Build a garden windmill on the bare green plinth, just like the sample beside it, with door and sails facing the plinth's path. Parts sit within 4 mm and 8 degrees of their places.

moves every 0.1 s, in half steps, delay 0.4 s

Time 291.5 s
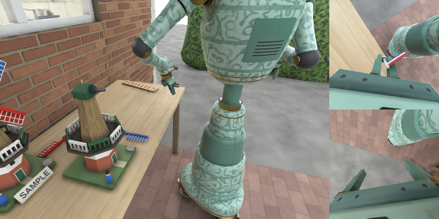C531 R664613532501600500403500476110e663559460 L516636527531594517548500412015e477546461

B477478530
B481482525
B485486519
B489490513
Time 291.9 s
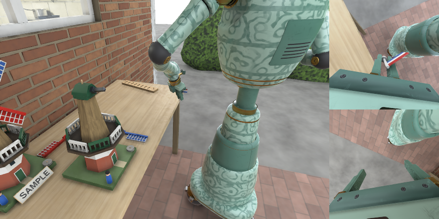C531 R673613531500600500407500464110e681559459 L527636507529594521559500419015e497546437

B494495507
hold
hold
hold
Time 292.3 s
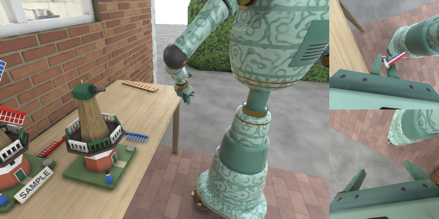C531 R679613531500600500410500457110e692559459 L535636495527594523565500424015e511546423

hold
hold
L498480493500496500500
L492460485497490501500
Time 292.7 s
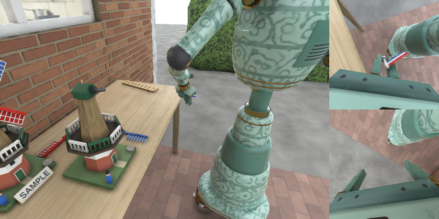C531 R680613531501600500410500456110e694559459 L536636494527594523566500425015e513546421

L482442465497484501500
L473432442496480501500
L467430430496476501500
L465434427497476501500
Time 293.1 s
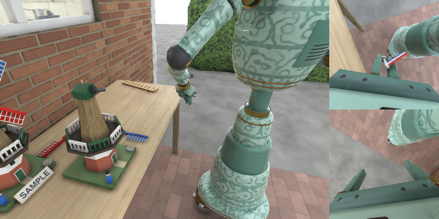C531 R680613531501600500410500456110e694559459 L536635493526594523567500426015e512545420

L473446436497482501500e471402467
L479458449497486501500e495434465
L479466455497486501500e510454459
L479468455497486501500e517460457
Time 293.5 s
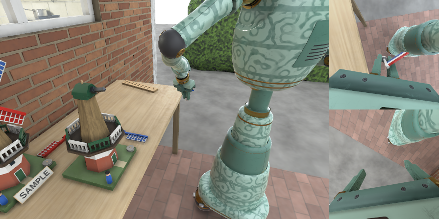C531 R680613531501600500410500456110e694559459 L530621482521595524577499436015e505529411

L479470455497486501500e544482432
L477470454499486502500e593522400
L476468452499486502500e617544402
L471462442497484501500e639552412
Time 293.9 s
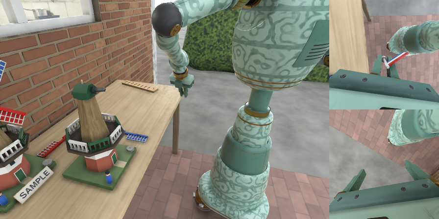C531 R680613531501600500410500456110e694559459 L525611471518595525584499446015e502513403

L463452428497480501500e655552428
L458446418497476501500e644538449
L454446417497476501500e613524471
L446446421499476502500e583518486
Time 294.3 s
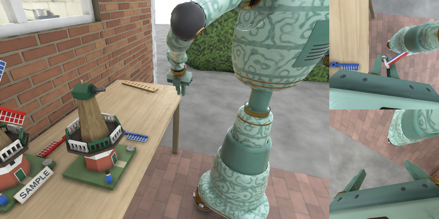C531 R680613531501600500410500456110e694559459 L521604461514595526589499455015e518514385

L438448426500476500500e554520497
L433448431500476500500e532526506
L427448433499476502500e513530513
L426450439499474502500e492530516
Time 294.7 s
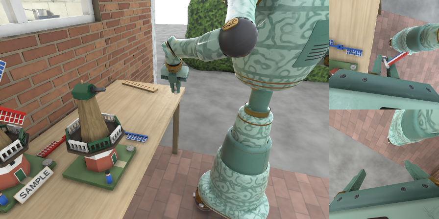C531 R680613531501600500410500456110e694559459 L512592445509596527596500470015e548522373

L420450443500474500500e475526517
L413454450500476500500e456504511
L408456454502476501500e444482504
L403458461502476501500e437474504
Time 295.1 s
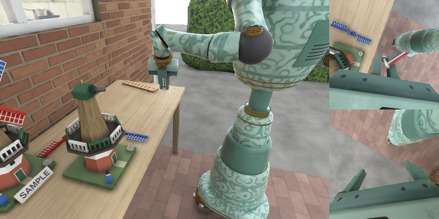C531 R680613531501600500410500456110e694559459 L497581430503596529599500488015e556527374

L403460467501474503500e434486516
L400460473501474503500e430496527
L397462474503474503500e425488530
L396466476504476501500e427474528
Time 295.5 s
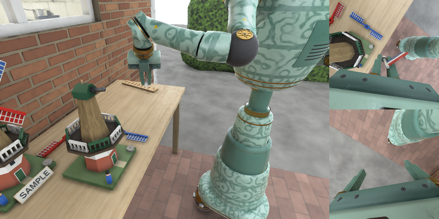C531 R680613531501600500410500456110e694559459 L479570419498596529600500506015e547528376

L396466476504476501500e423468533
L398468476503476503500
L398470476503474503500
L414480480501478503500
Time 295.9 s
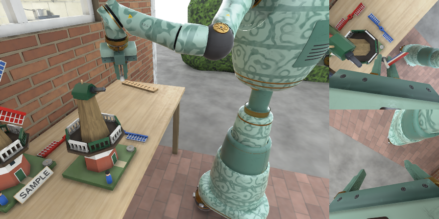C531 R680613531501600500410500456110e694559459 L458562413492595530597500525015e531524381

L435494487501484503500
L463502492501490503500
L485502495
hold
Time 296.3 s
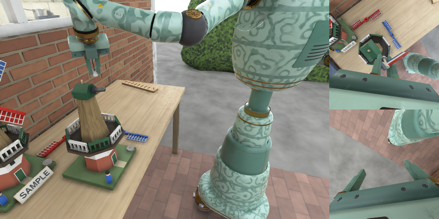C531 R680613531501600500410500456110e694559459 L435555408486594532591499541015e514516389

hold
hold
hold
hold
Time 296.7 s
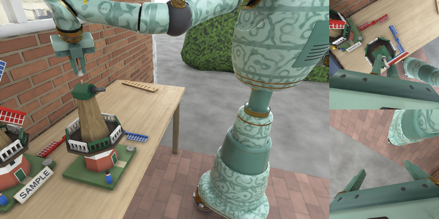C531 R680613531501600500410500456110e694559459 L426554406483593531588500548015e507512395

hold
hold
L503498499
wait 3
L500500500
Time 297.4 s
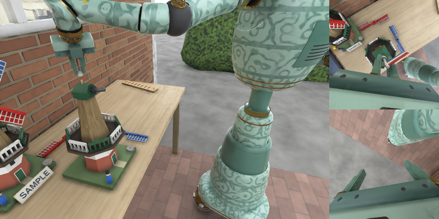C531 R680613531501600500410500456110e694559459 L426554406483593531588500548015e507512395

L499504502498500499500
L499508504
L497510503498500499500
L497510501
L500510500
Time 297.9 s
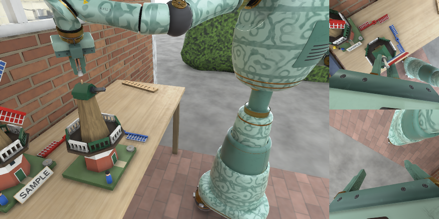C531 R680613531501600500410500456110e694559459 L426555406483593531588500548015e507512395

L500510500
L500510500
L500510500
L502510501
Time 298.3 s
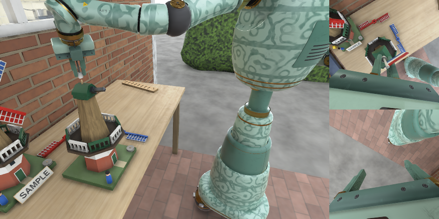C531 R680613531501600500410500456110e694559459 L426557406484594530588500548015e507512395

L502510501
L501512498
L501510498
L500510500
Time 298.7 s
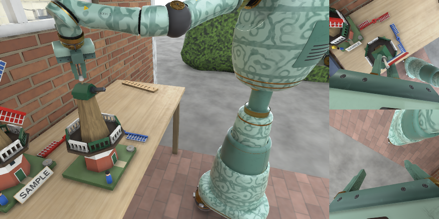C531 R680613531501600500410500456110e694559459 L426559406483594530588500548015e507513396

L502510501
L502510501
L500500500
L501500498
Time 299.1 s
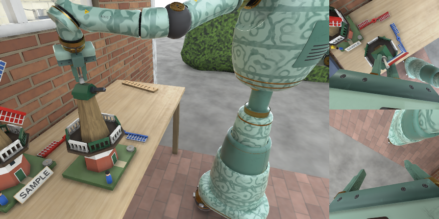C531 R680613531501600500410500456110e694559459 L426562406483594530588500548015e507514396

L500500500
hold
hold
hold
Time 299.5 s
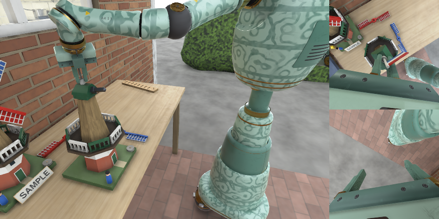C531 R680613531501600500410500456110e694559459 L426562406483594530588500548015e507514396

L500500500500500500521
hold
hold
hold
L502498501
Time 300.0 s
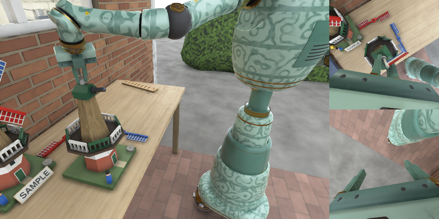C531 R680613531501600500410500456110e694559459 L426562406483594530588500548015e507514396

hold
hold
hold
hold
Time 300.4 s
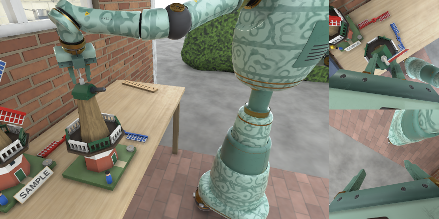C531 R680613531501600500410500456110e694559459 L426563406483594530588500548036e507514396

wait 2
L498498499
hold
L499500502
hold
L503496499
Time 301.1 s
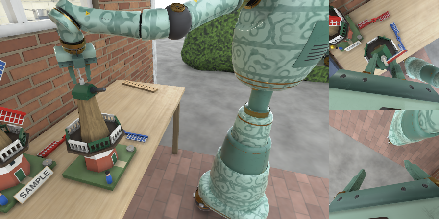C531 R680613531501600500410500456110e694559459 L426563406483594530588500548036e507514396

L504482493
L506466489
L509454486
L510446482498502499500
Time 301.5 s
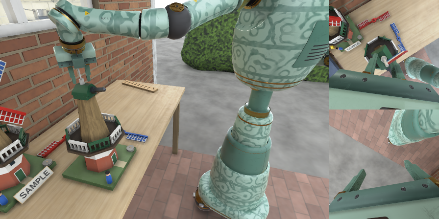C531 R680613531501600500410500456110e694559459 L426562406483594530588500548036e507514396

L513436479497510501500
L518430479496518505500e502490494
L528438480492526506500e509500492
L541454486491534508500
